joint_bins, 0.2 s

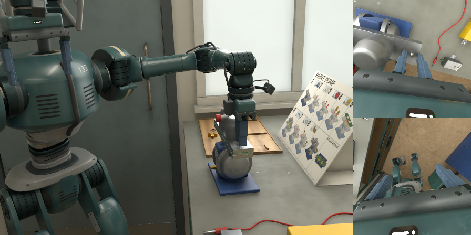R joints 155 37 -112 103 -37 100 -119, 320 -148 425, 0 0 -100, 0 -100 0, 110. L joints 98 50 -91 87 -85 95 88, 513 291 184, 0 0 -100, 77 -63 0, 25. Torso joints 409. Base. Camera 1057 -465 558, -69 65 -31, 70 71 -6

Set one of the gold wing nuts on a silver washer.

128 128 128 128 128 128 128 255 140 132 134 129 135 144 127 69 128 128 128 128
